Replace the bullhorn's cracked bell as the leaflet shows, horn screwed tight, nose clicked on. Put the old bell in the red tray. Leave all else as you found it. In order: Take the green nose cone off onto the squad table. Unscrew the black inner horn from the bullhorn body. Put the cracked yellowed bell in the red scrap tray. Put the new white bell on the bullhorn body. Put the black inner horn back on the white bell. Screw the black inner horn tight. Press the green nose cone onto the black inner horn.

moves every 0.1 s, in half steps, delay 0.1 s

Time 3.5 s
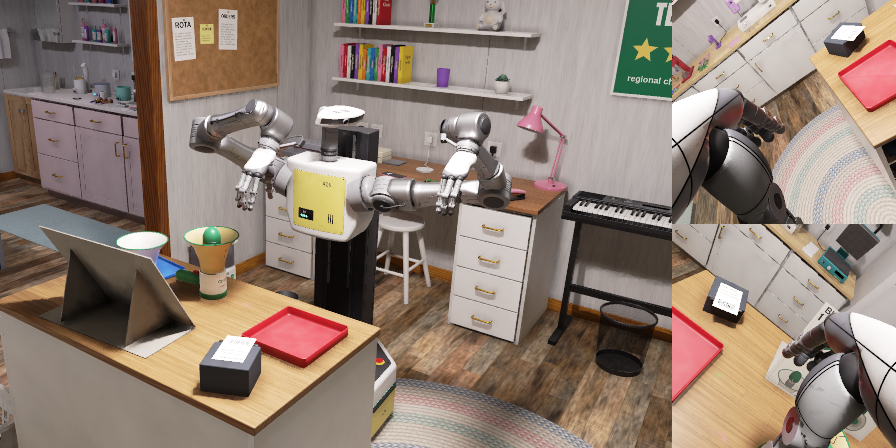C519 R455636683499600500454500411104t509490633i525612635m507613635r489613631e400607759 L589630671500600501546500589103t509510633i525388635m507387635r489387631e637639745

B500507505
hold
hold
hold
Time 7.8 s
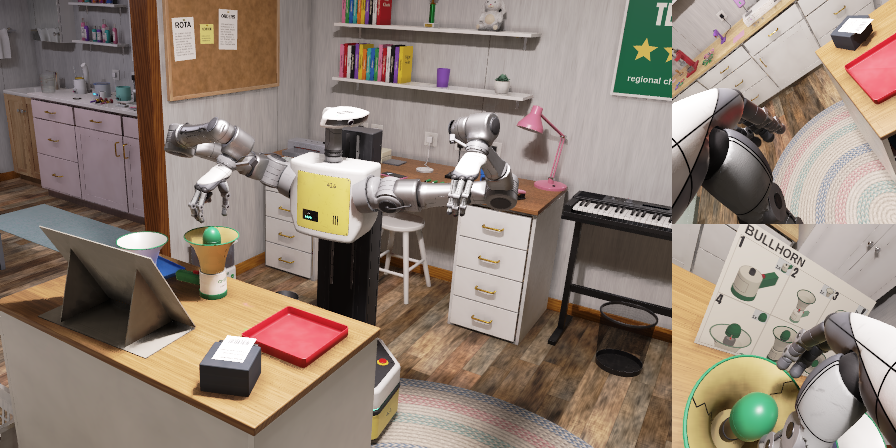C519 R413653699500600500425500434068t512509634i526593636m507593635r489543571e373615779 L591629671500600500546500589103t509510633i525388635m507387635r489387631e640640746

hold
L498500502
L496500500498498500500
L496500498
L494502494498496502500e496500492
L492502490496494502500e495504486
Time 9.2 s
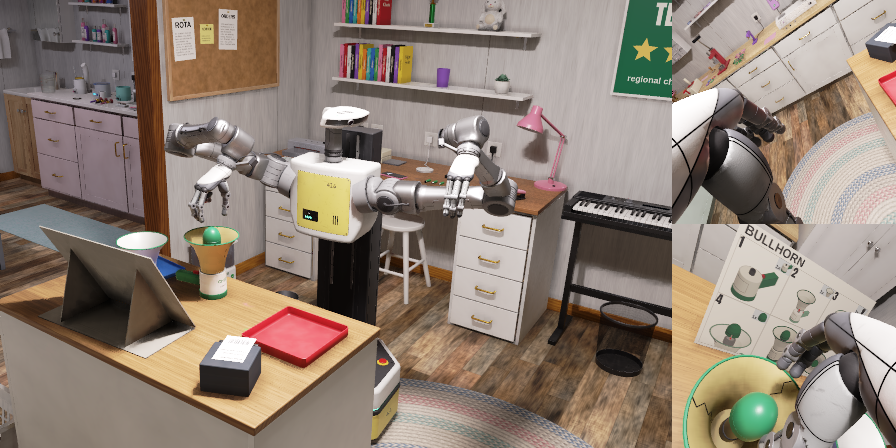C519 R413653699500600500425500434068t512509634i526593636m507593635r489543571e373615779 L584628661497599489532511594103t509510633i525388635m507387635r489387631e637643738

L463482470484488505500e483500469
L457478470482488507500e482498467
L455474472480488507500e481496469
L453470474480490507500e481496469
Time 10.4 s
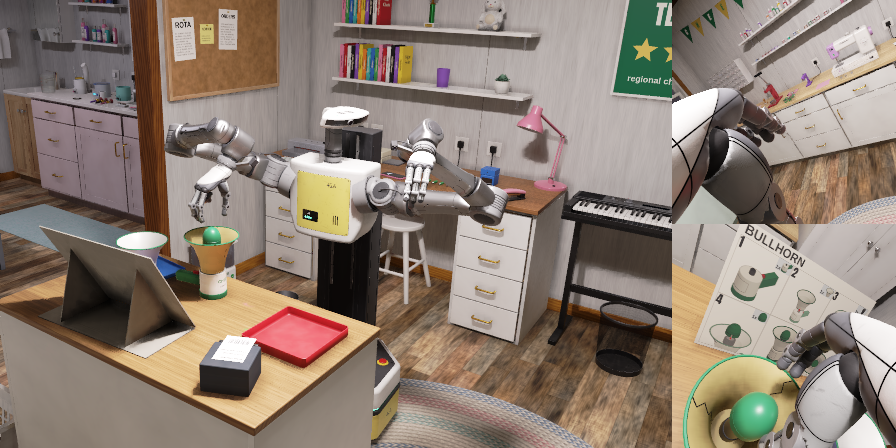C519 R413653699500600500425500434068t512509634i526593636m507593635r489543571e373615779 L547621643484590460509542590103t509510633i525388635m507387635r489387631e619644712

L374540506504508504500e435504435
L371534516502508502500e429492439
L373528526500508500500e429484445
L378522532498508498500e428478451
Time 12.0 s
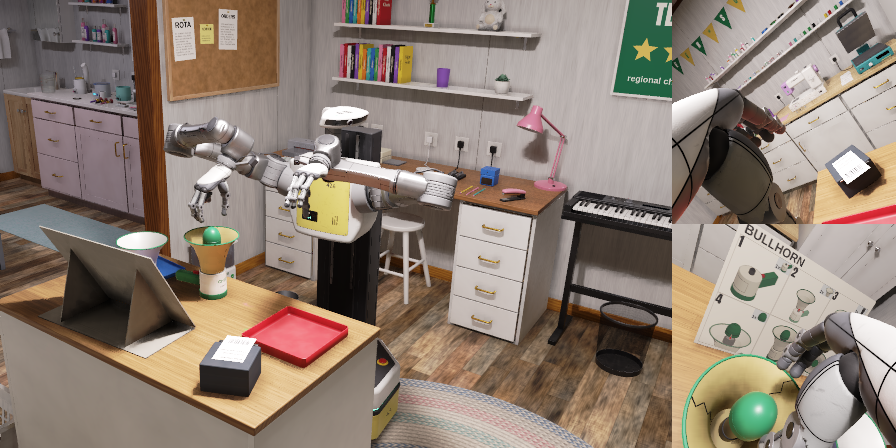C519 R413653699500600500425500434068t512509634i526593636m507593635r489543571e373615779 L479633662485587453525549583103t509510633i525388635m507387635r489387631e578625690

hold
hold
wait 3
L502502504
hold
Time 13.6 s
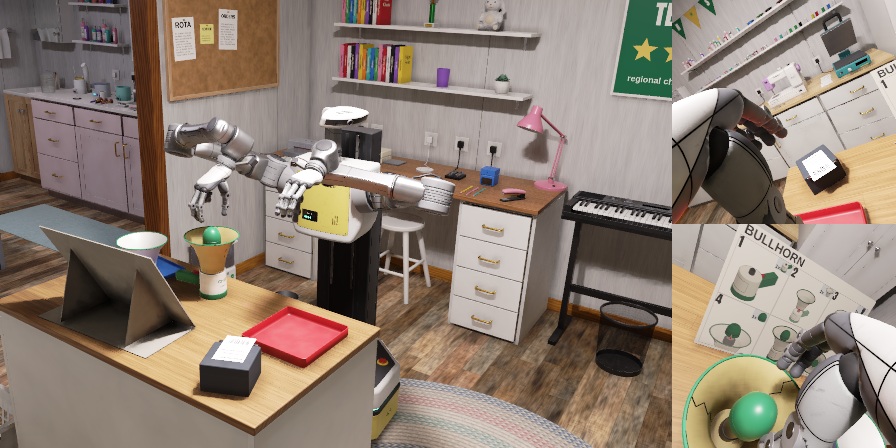C519 R413653699500600500425500434068t512509634i526593636m507593635r489543571e373615779 L471640666472589465526542587093t510503634i525394636m506394635r489393631e577630688

L457550518527516525500t500496500i500502500m500502500
L457550518527518525500t499506499i500497499m500499500
L455550518527520525500i500498499
L455552518527520525500
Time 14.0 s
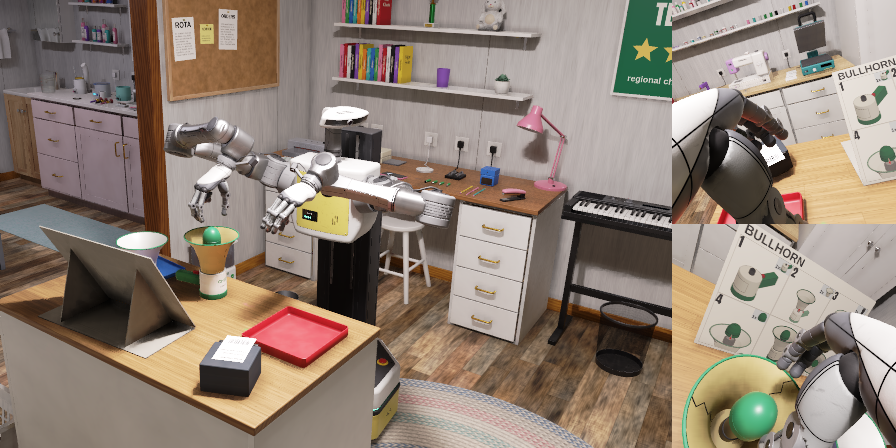C519 R413653699500600500425500434068t512509634i526593636m507593635r489543571e373615780 L460652671451587490531528591089t510501634i525395636m506395635r489393631e578643686

L455552518527520523500
L455554518529520523500
L453554518529522523500
L455554518527522523500
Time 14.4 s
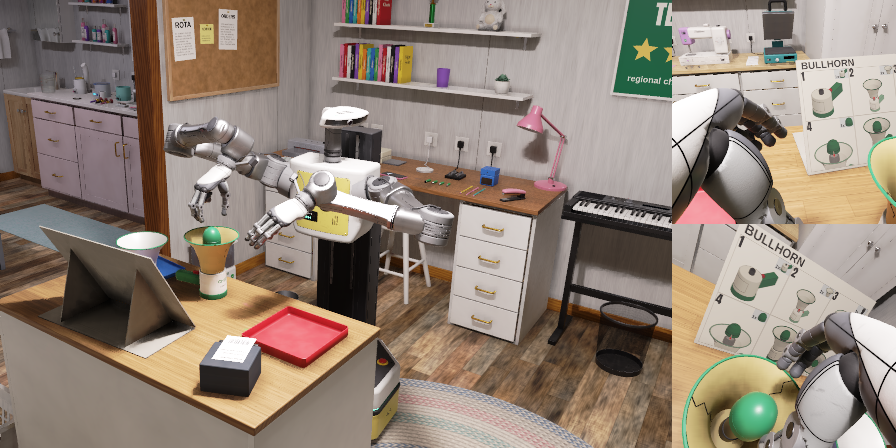C519 R413653699500600500425500434068t512509634i526593636m507593635r489543571e373615779 L451661675439579512539517591092t510503634i525394635m506395635r489393631e577653685

L453554518527524523500
L453554518527524523500e486560501
L455552516527522523500
L459546514523520519500
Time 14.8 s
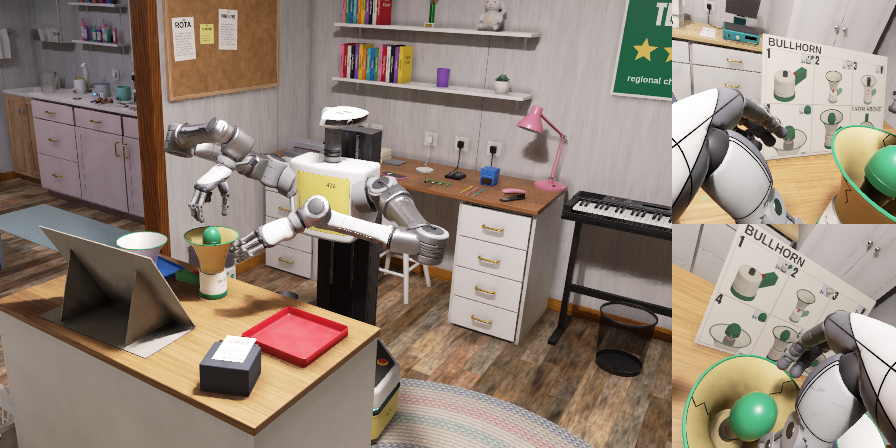C519 R413652699500600500425500434068t512509634i526593636m507593635r489543571e372614779 L439672680432561540554505584093t510503634i525394635m506395635r489394631e574669685

L465540512519518515500
L476530509513512513500
L484520507508508508500
L494510506504504504500
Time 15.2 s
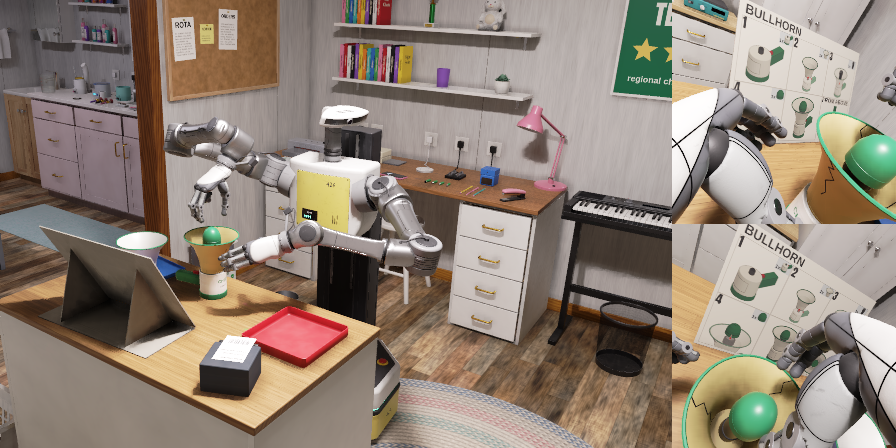C519 R413653699500600500425500434068t512509634i526593636m507593635r489543571e372615779 L433679683432548555563501578093t510503634i525394635m506395635r489394631e570675685

L498504504
hold
hold
R498516502 L487508511
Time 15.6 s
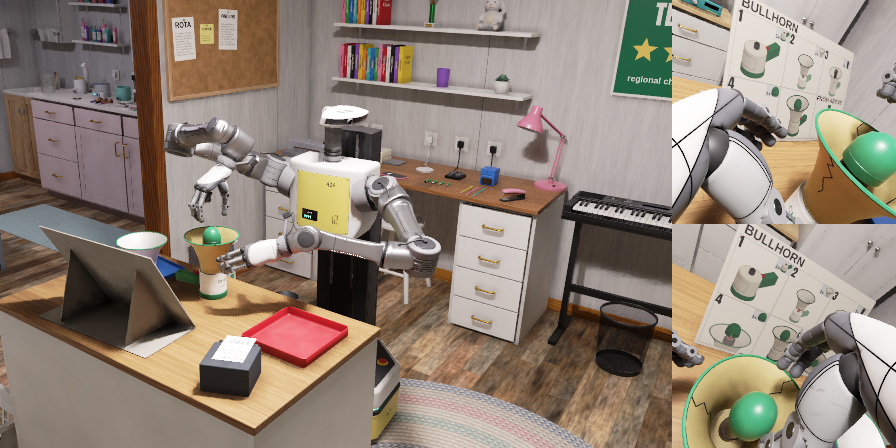C519 R413653699500600500425500434068t512509634i526593636m507593635r489543571e372615779 L432680683432547556564500577093t510503634i525394635m506395635r489394631e570675685

R496534504 L475516523
R494550504502500502500 L458528534
R494556502 L446534542
R498562502 L444536543
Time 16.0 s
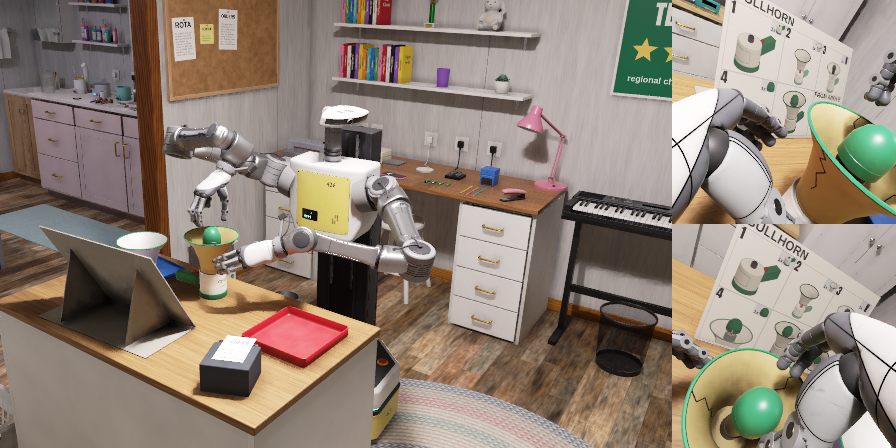C519 R412660700499600501425500434068t512509634i526593636m507593635r489543571e371619779 L426684688432547556564500577093t510503634i525394635m506395635r489394631e562683686

R500560502 L450532542
R500548502 L454530540
R502534502 L458530538e452532508
R502518504 L467526530
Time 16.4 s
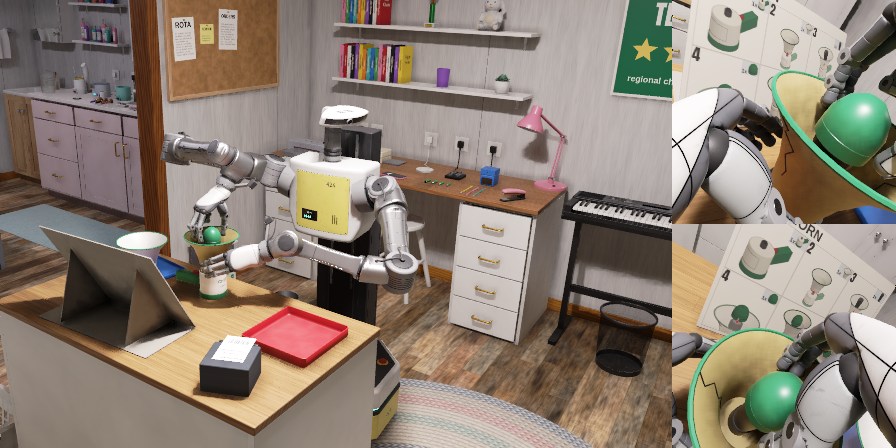C519 R412670699499600501425500433068t512509634i526593636m507593635r489543571e370623778 L417689695432547556564500577093t510503634i525394635m506395635r489394631e554691688

L477518523
L487508513
hold
hold
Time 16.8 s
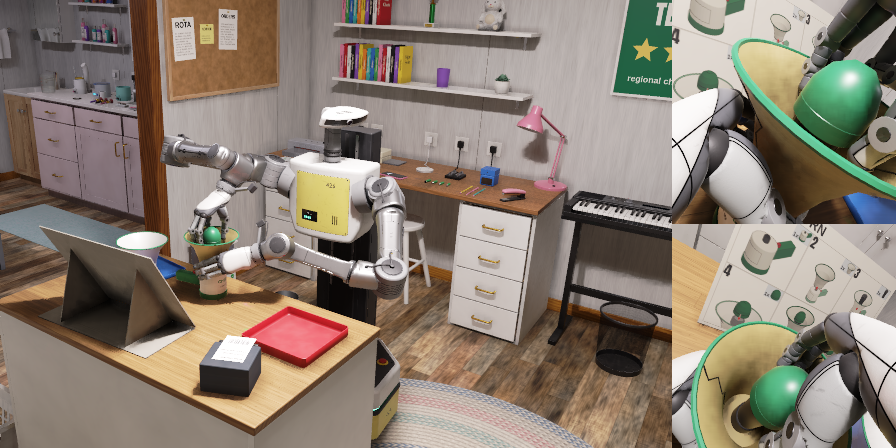C519 R412672700499600501425500433068t512509634i526593636m507593635r489543571e369624778 L411693700432547556564500577093t510503634i525394635m506395635r489394631e548695689

R500502500
hold
hold
R502500500
R504500500
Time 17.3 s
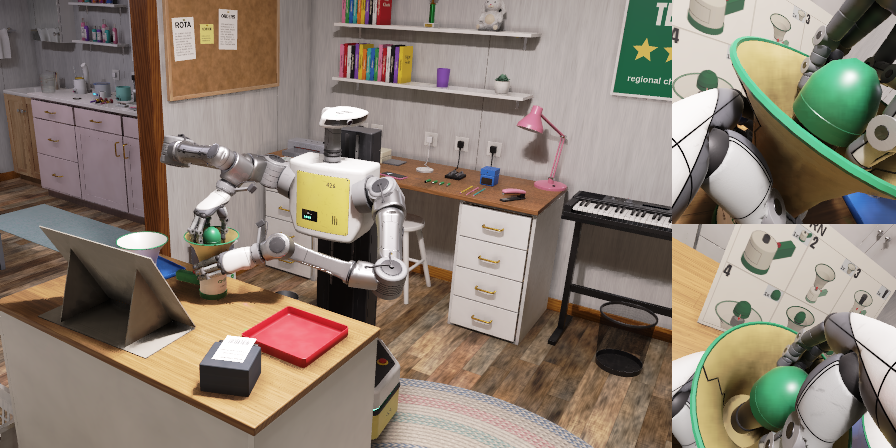C519 R411672700499600501425500433068t512509634i526593636m507593635r489543571e369624778 L411693700432547556564500577093t510503634i525394635m506395635r489394631e548695689

hold
hold
hold
Rt501503500i500497500m500497500 Lt501496500i500504500m500504500r500504500
Rt501507500i500494500m500493500 Lt501493500i500508500m500507500r500507500
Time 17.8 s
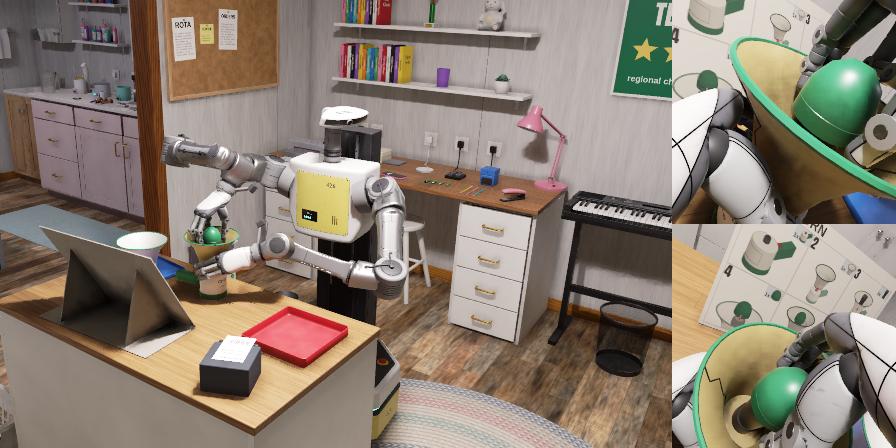C519 R412672699499600501425500433068t512509634i526593636m507593635r489543571e370624778 L411693700432547556564500577092t510503634i525395635m506395635r489394631e548695689

Rt502509500i500491500m500490500 Lt502491500i500510500m500510500r500510500
Rt502510500i500490500m500489500 Lt502490500i500505500m500510500r500510500
Rt502510500i500490500m500489500 Lt501495500i500505500m500505500r500505500
Rt500499500i500499500m500499500 Lt500499500i500501500m501500500r500501500
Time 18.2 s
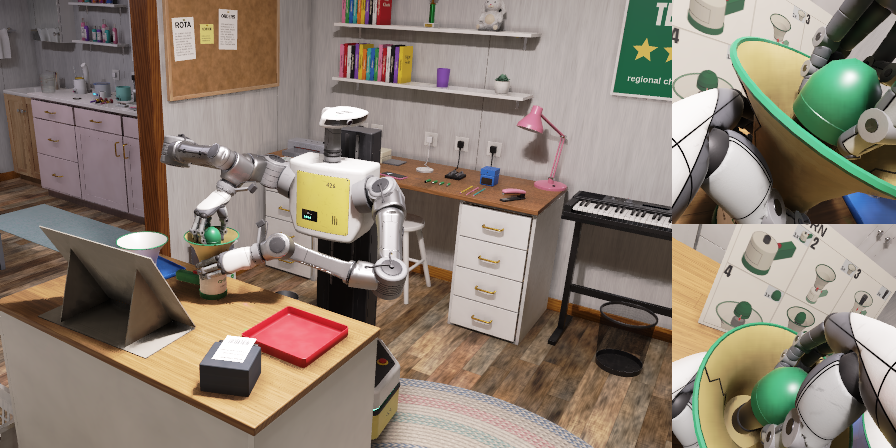C519 R412672699499600501425500433050t513517634i526583636m507583636r489543571e370624778 L411693700432547556564500577071t511493634i525404635m506406635r489404631e548695689

Rt501514498i499493499m500494498r500500499 L502502502t500487500i500507500m500502500r500502500
R502502502t503530493i498486497m499487496r500500497 Lt501474498i499513500m500507499r500504500
Rt504541487i498480495m499480493 Lt502467496i499517499m499509499r500505500
Rt504540488i498480495r500500497 Lt501472496i499515499m500507499
R502498500t504541487i498477494m500478493r500500497 Lt501474497m500508499
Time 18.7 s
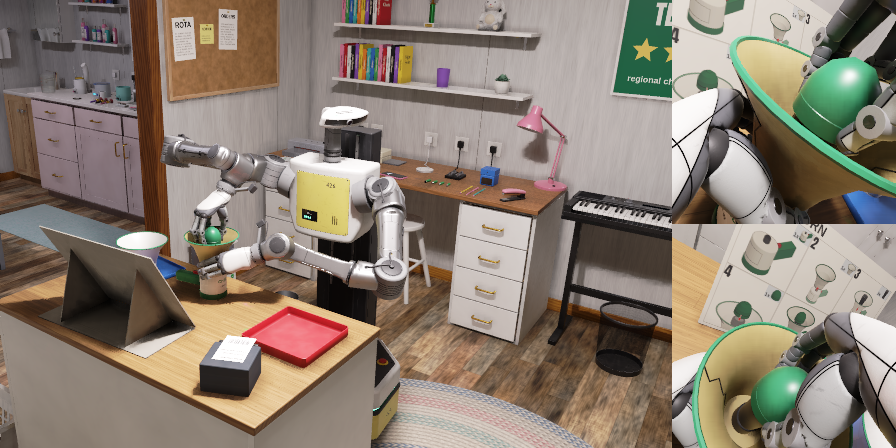C519 R412672699499600500425500433046t513519634i526581636m506582635r489543568e370624778 L411693700432547556564500577067t512491634i525408635m506407635r489404631e548695689

R502492500t504541486r500500497 Lt501478497i499513499
R502486502t504541486m500479493r500501497 Lt501481499i499511500m500506500r500504500
R502482502t504541486r500501497 Lt500483499i500509500m500505500
R502482502t504541486r500501497 Lt500486500i500507500m500504500r500503500
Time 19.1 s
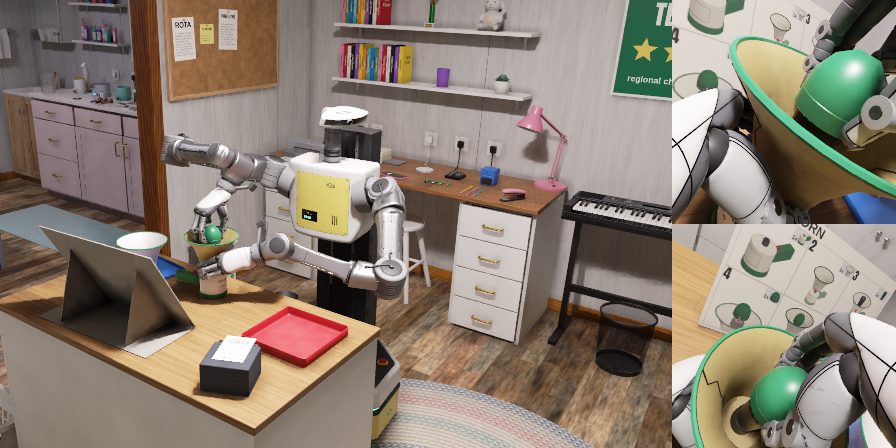C519 R412670699499600500425500433046t513519634i527581636m507582635r489544564e370623778 L411693700432547556564500577067t512491634i525408635m507408635r489405631e548695689

R500478502t504541486r500501497 Lt500487500i500507500
R502470502t504541487 Lt500487499i499506500m500504499
R502466502t504540487r500501498 Lt500484499i499508500
R502472502t504540487i497478494r500502499 Lt500482499i499509500m500505500
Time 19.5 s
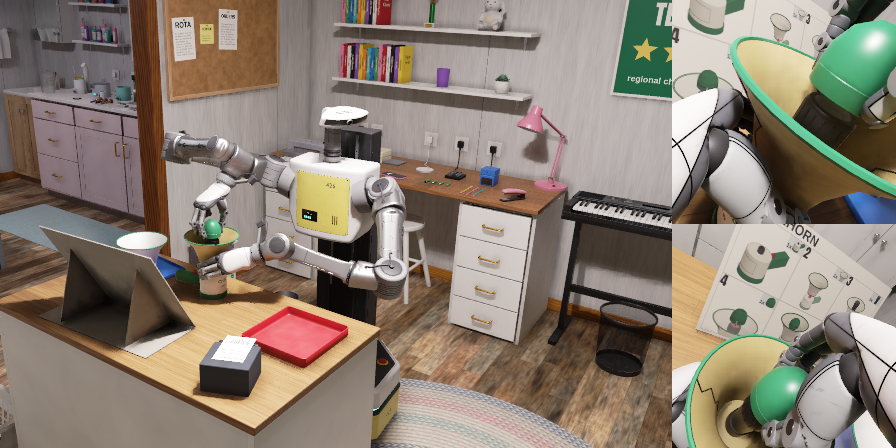C519 R412665699500600500425500433046t513519634i527581636m507582635r489545561e370621779 L411693700432547556564500577068t512492634i525408635m507408635r489405631e548695689

R500486502t504539488i497479495m499480494 Lt500482499m500505500
Rt504539488 Lt500483499
Rt504539488 Lt500483499
Rt504538488 Lt500483499
R502492502t504538488 Lt500484499
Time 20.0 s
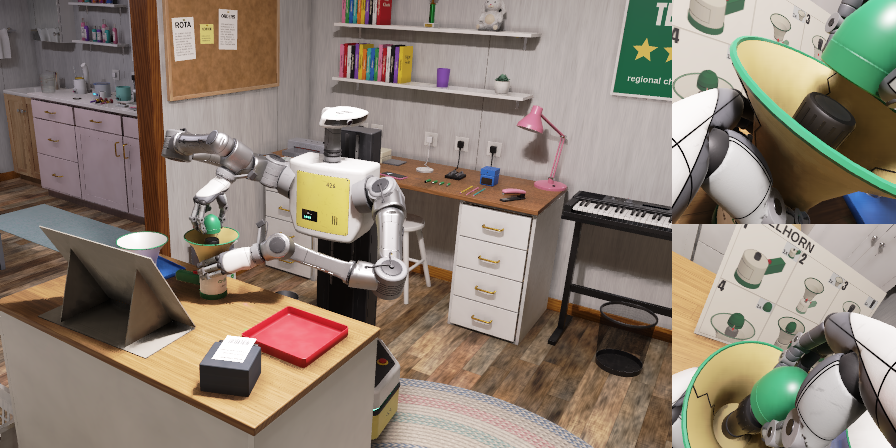C519 R412662699499600501425500433046t513519634i526581636m507582635r489547560e371619779 L411693700432547556564500577067t512491634i525408635m507408636r489404631e548695689

R500478502t504538489 Lt500484499
R492464502500502500500t504538489 Lt500484499
R478456503t504538489 Lt500484499
R458462504500504500500t504538489m500481494 Lt500484499
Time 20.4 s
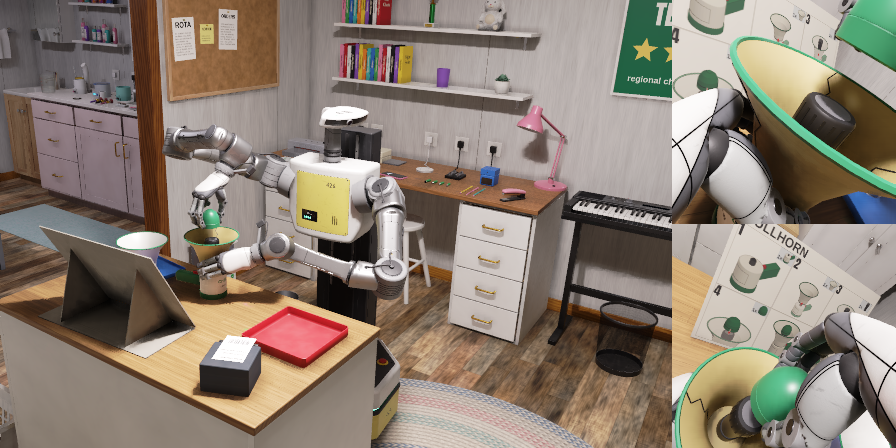C519 R409656699500600501425500434046t513519634i526581636m507582635r489547560e371617780 L411693700432547556564500577067t512491634i525408635m507408636r489404631e548695689

R436480507498504500500t504538489 Lt500484499
R416500506498506500500t504538489i497480495 Lt500484499
R402516507500506500500t504538489 Lt500484499
R394524507500508500500t504538489 Lt500484499
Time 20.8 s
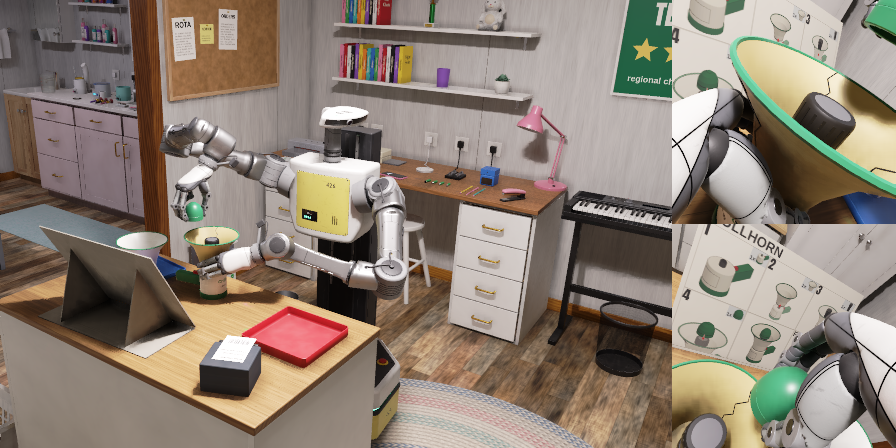C519 R396654700500600500423500437046t513519634i526581636m507582635r489547560e367617786 L411693700432547556564500577067t512491634i525408635m507408636r489404631e548695689

R394526507500508500500t504538488 Lt500484499
R394526507500508500500t504538488 Lt500484499i500508500
R394526507500506502500t504538488i497479495 Lt499484499
R394524507498506502500t504540487m499480493 Lt499484499
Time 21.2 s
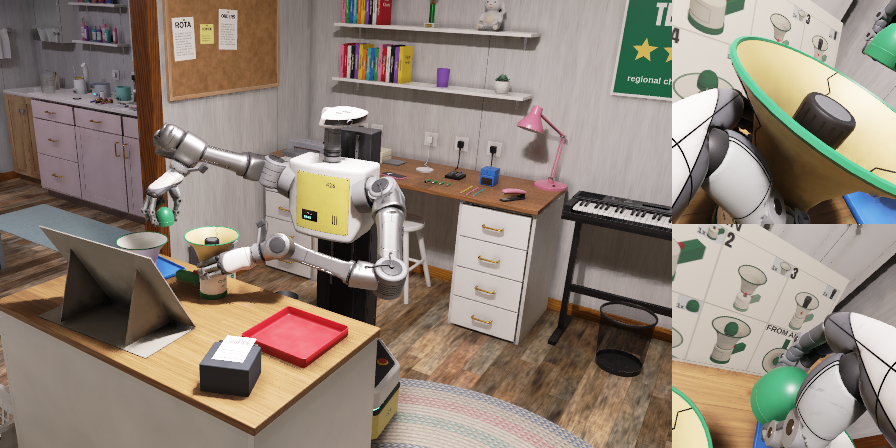C519 R373659701501600501419501441046t513519634i526581636m507582635r489547560e361622795 L411693700432547556564500577067t512491634i525408636m507408636r489405631e548695689

R394524507498508502500t504540487m499479493 Lt499484499
R396524507498508502500t504540487 Lt499484499
R394524507498508502500t504540487 Lt499484499
R394526507500508500500t504540487 Lt499484499
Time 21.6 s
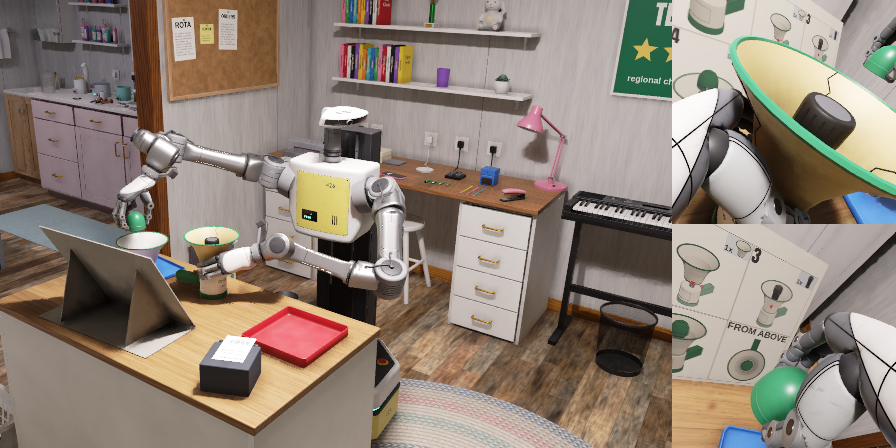C519 R351664703500600501417500445046t513519634i526581636m507582635r489547560e357626802 L411693700432547556564500577067t512491634i525408636m507408636r489404631e548695689

R394526507500508500500t504540487 Lt499484499
R396530507498508502500t504540487 Lt499484499
R398534505498508502500t504540487 Lt499484499
R402540505498506502500t504540487 Lt499484499
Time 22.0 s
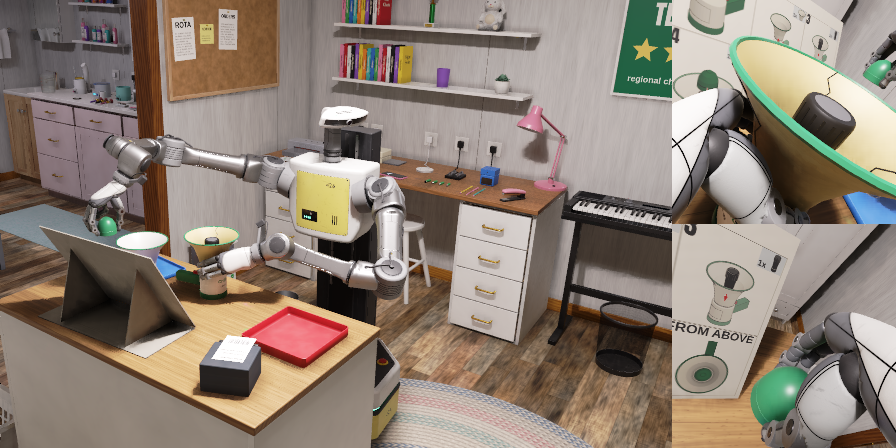C519 R325671704501600501413501450046t513519634i526581636m507582635r489547560e355632804 L411693700432547556564500577067t512491634i525408636m507408636r489404631e548695689

R406548504498506502500t504540487 Lt499484499
R414560504498506502500t504540487 Lt499484499
R428576505500506502500t504540487 Lt499484499
R448588504t504540487 L502500502500500500500t499484499
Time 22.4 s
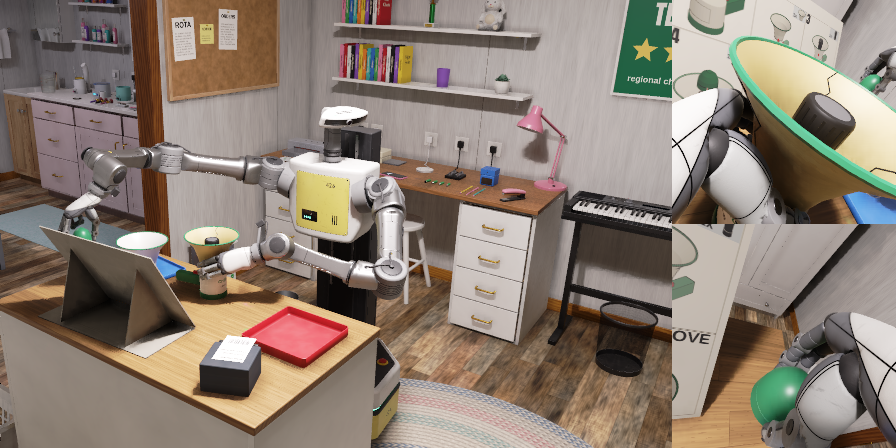C519 R306683705501600501411501454046t513519634i526581636m507582635r489547560e355639801 L411693700432547556564500577067t512491634i525408636m507408636r489404631e548695689

R472598501498502504500t504540487 Lt499484499
R492600500498502502500t504540487 Lt499484499
R504596500t504540487 Lt499484499
R506582500t504540487 Lt499484499
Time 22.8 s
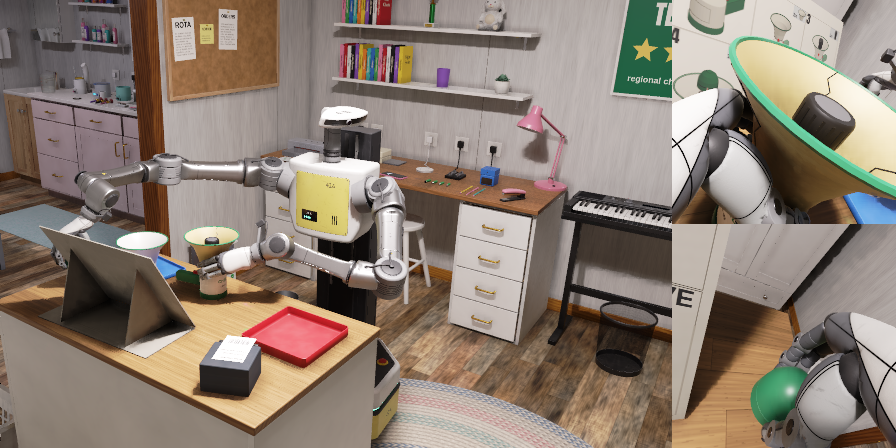C519 R302703706500600501411501455046t513519634i526581636m507582635r489547560e354648800 L411693700432547556564500577067t512492634i525408636m507408636r489404631e548695689

R504564500t504540487 Lt499484499
R504544500t504540487 Lt499484499
R504530500t504540487 Lt499484499
R504518502t504540487 Lt499484499
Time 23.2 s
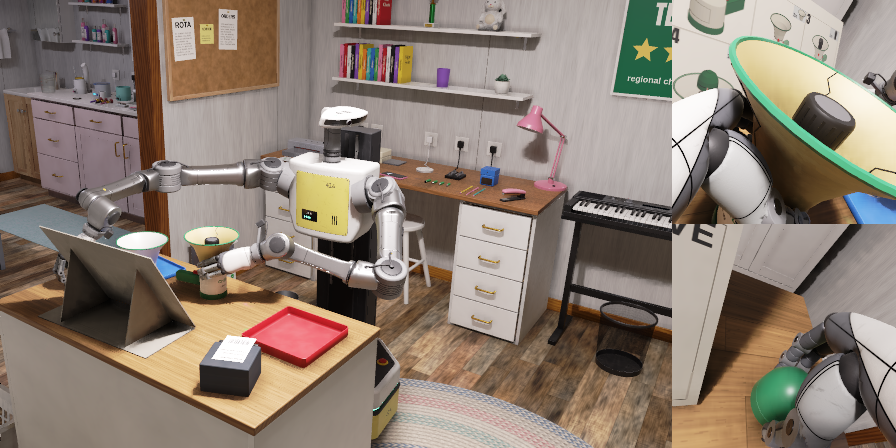C519 R302713705500600501411500455046t513519634i526581636m507582635r489547560e354652799 L411693700432547556564500577067t512492634i525408636m507408636r489404631e548695689

R502510502t504540487 Lt499484499
Rt504540487 Lt499484499
Rt504540487 Lt499484499m500505499
Rt504540488 Lt499484499
Rt504540488 Lt499484499
Rt504540487 Lt499484499
R504498502t503539488m499480493 Lt499484499
Rt503539488 Lt499484499
R504498500t503539488 Lt499483499
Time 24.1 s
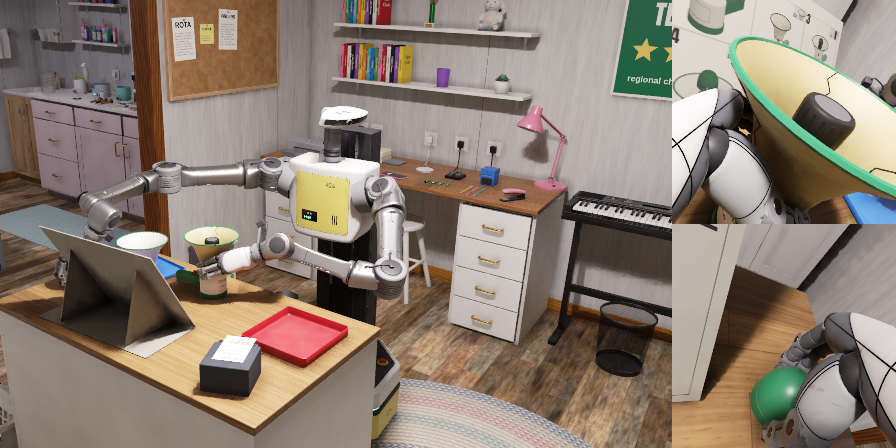C519 R302715705500600501411500455046t513519634i526581636m506582635r489547560e354653799 L411693700432547556564500577067t512492634i525408636m507408635r489404631e548695689

R504498500t503539488 Lt499484499
Rt503539488 Lt499484499i499509500
Rt502530492i498484496m500485495 Lt499488500i499507500m500504500r500503500
R502498502t500511499i499494500m500495499 Lt500496500i500502500m500501500r500501500
R502496502t500499500i500501500m500501500 L502500500t500501500i501500500m500499500r500499500
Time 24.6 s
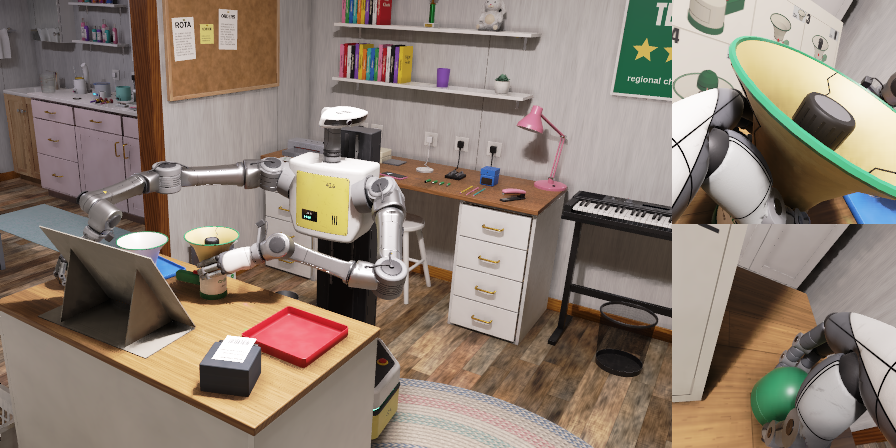C519 R303715705500600501411500455047t513519634i526581635m506582635r489547560e354653799 L411693700432547556564500577068t512492634i525408636m507408635r489404631e548695689

L504500500i500499500
R504494502i500501500 L506498498i500499500m500499500r500499500
R504492500t500500499i500501500m500501500 L514494493t500501500i500499500m500499500r500498500
R504484500t500498500i500503500m500503500 L523486483t500502500i500497500m500497500r500497500
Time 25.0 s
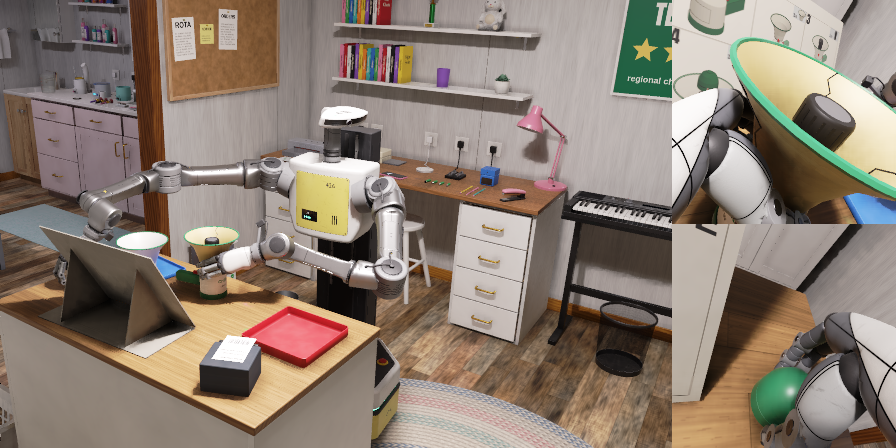C519 R303714705500600501411500455051t513516634i526583636m506584636r489547560e354653800 L412693699432547556564500577072t511494634i525405635m507406635r489403631e549694689

R504468500t499494500i500506500m500507500r500498503 L537478474t499506500i500493500m500493500r500494500
R502448502t499492500i500508500m500509500r500497507 L548468464t498509500i500490500m500491500r500491500
R502424502i500508500m500508500r500497507 L558462457m500492500
R504406502i500504500m500504500r500499506 L562454453i500497500r500497500
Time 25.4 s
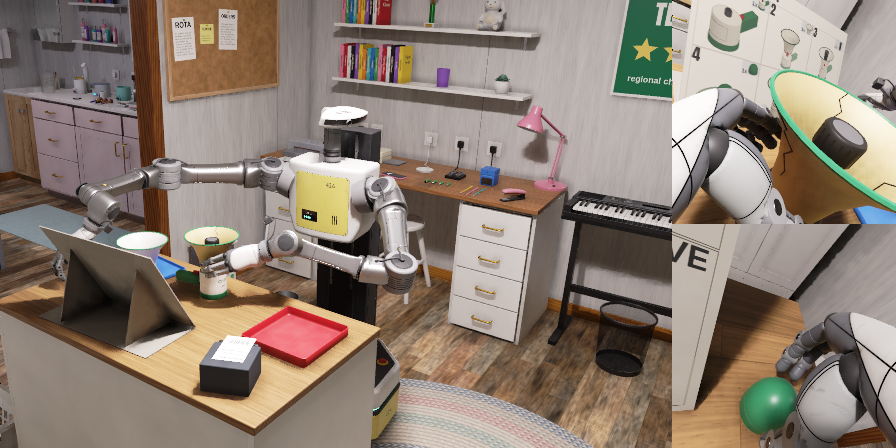C519 R303706705500600500411500455066t512510634i526591636m506592636r489544565e354650800 L419688693432547556564500577089t510502634i525395636m507398636r489395631e555690687

R504392502m501500500r500500504 L571446447500498498500t500500499
R508386502500502500500 L577442444496496496500t500499500e570408491
R522386501500508500500m500499500r500500502 L578440450490492492500
R538392498500514500500 L574442457483486487500
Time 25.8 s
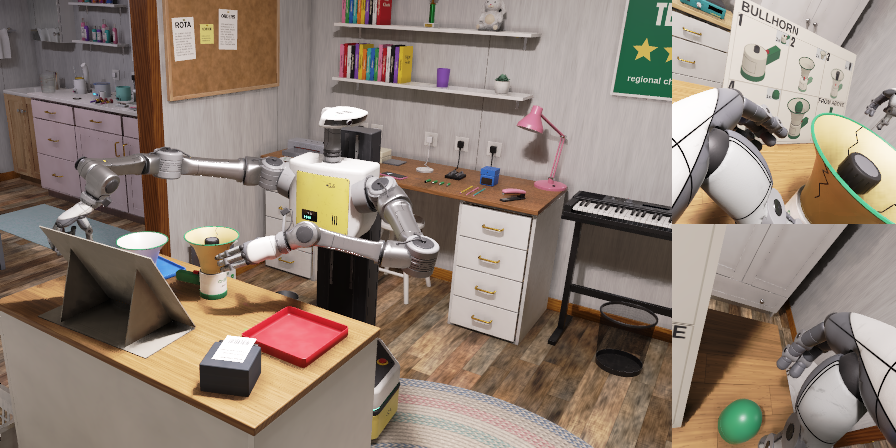C519 R303684706500600500410500456069t512508634i526593636m507594636r489544570e354641800 L433677682431549554562501579093t510504634i525394636m507395635r489393631e569675685

R562406497500526500500 L568448469477480483500
R584424496502536500500 L559456479473476479500
R602446495502544500500 L551460484471476477500
R610464495502548500500 L545464488471476477500
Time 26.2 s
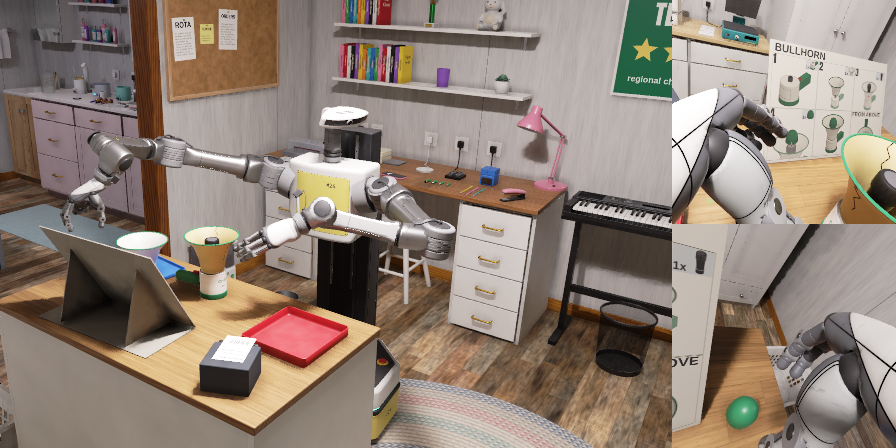C519 R317665705500600500403500475069t512508634i526593636m507593636r489544571e358630798 L447666675432565534550507586092t510503634i525394636m507395635r489393631e580662686

R614480495502550500500 L542468492471476477500
R618488494504552500500 L540468494471478477500
R620494494504552500500e547470430 L540468492471478477500
R622496494504552500500e557456433 L540470492471480477500
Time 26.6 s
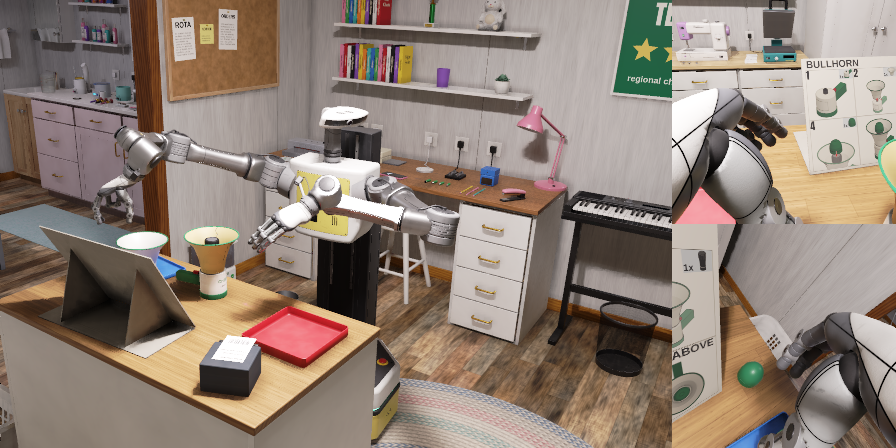C519 R343661703500600499401500515069t512508634i526593636m507593636r489544571e365622786 L457659671442581505535520591092t510503634i525394636m507395635r489393631e582649687

R620496496502552498500e565450433 L538470492471480475500
R620494496502552498500e573450433 L538470494471480475500
R620496496502552498500e583446434 L538470492471482473500
R618494496502552498500e593440436 L538470492471484473500
